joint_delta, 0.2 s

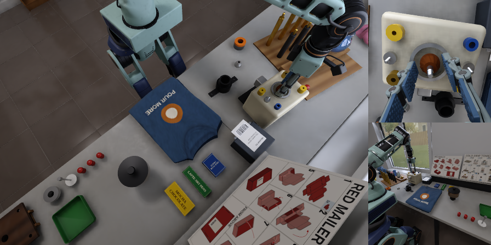R joints 7 58 47 70 -43 69 -154, 621 190 180, 1 -1 -100, 27 -96 1, 46. Torso joints 355. Base. Camera 651 -308 759, -29 22 -93, 68 73 -4

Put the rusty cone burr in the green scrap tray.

R500500500500500500500481 B500500500
